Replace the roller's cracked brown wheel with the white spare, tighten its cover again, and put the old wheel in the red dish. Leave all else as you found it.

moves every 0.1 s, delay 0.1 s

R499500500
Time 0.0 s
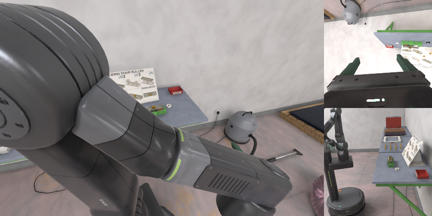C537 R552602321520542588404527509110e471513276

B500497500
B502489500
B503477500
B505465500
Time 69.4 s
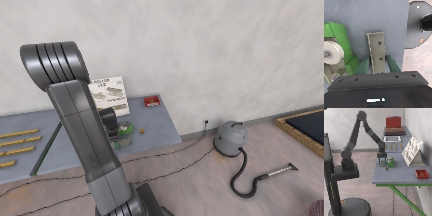C537 R431663368500600500526500403052e442526320

hold
R500501499500500500460
R500501499500500500460
R501501499500500500460
hold
R500501499500500500460
R500501499500500500490
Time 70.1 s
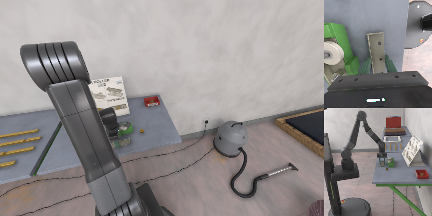C537 R431663368500600500526500403039e442526320

R500496499500500500490
R500488500500500500490
R500473500
R500458500
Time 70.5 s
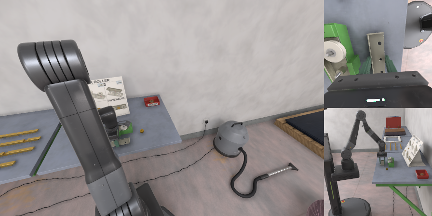C537 R431659368500600500526500403039e443525318

R498454508
R494460523
R490474537
R488491544
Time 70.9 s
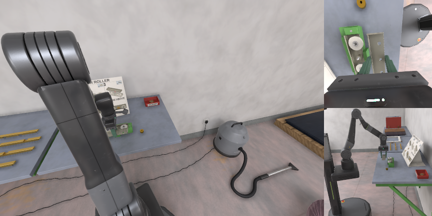C537 R430643373500600500526500404039e449520309

R488503540
R492507528
R496506515
R499502505
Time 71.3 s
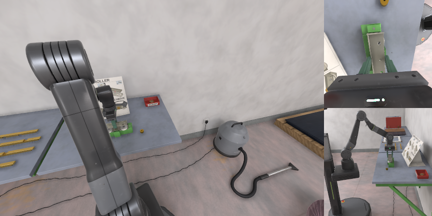C537 R425643390500600499526499403039e445525320

hold
R500499499500501500500
hold
hold
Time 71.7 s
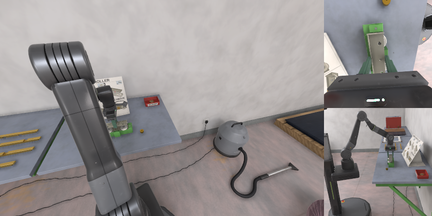C537 R425643391500600500525500403039e444526321

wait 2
R501503499
R501506499500499500500
R500506499
R500505499
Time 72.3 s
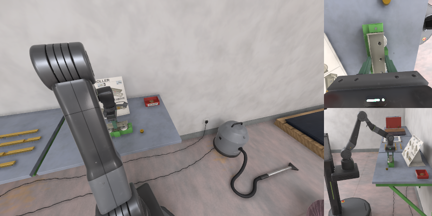C537 R425645391500600500526500403039e444526322

R500506499
R501505499
R501503499
hold
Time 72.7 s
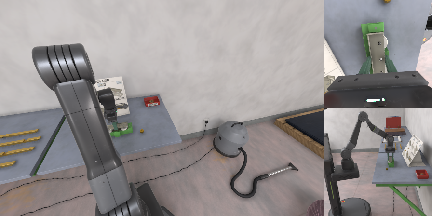C537 R425648391500600500526500403039e443527324

R500499499
hold
R500500499500500500510
hold
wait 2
